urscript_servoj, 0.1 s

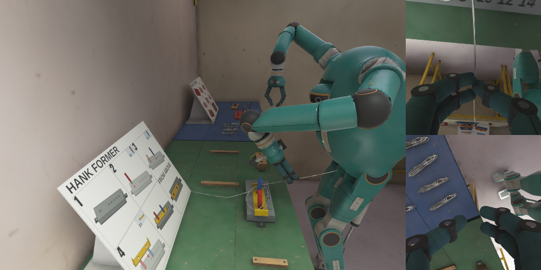R joints 134 81 -123 140 -76 61 92, 300 -222 190, 0 0 -100, -94 34 0, 16, tips 0 -17 145, 12 16 147, -12 16 147. L joints 54 77 -55 94 -78 109 -57, 314 403 82, -59 -2 -81, 4 -100 -1, 0, tips 0 7 144, 12 -5 144, -12 -4 143. Torso joints 476. Base. Camera 488 1163 494, 14 -93 -33, -99 -14 -3
servoj([2.3436, 1.4071, -2.1504, 2.4405, -1.3246, 1.0723, 1.6079]) # right
rq_move(222) # right
set_thumb([0.000, -0.017, 0.145]) # right
set_index([0.012, 0.016, 0.147]) # right
set_middle([-0.012, 0.016, 0.147]) # right
servoj([0.9504, 1.3398, -0.9622, 1.6356, -1.3617, 1.8958, -1.0029]) # left
rq_move(255) # left
set_thumb([0.000, 0.007, 0.144]) # left
set_index([0.012, -0.005, 0.144]) # left
set_middle([-0.012, -0.004, 0.143]) # left
set_torso([0.476])
set_base([0.000, 0.000, 0.0000])

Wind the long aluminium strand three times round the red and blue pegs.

servoj([2.3488, 1.4105, -2.1487, 2.4425, -1.3230, 1.0758, 1.6084]) # right
rq_move(221) # right
set_middle([-0.012, 0.016, 0.146]) # right
servoj([1.0108, 1.3586, -1.0463, 1.6539, -1.3935, 1.8898, -1.1109]) # left
set_thumb([0.000, 0.004, 0.143]) # left
set_index([0.012, -0.002, 0.143]) # left
set_middle([-0.012, -0.003, 0.143]) # left
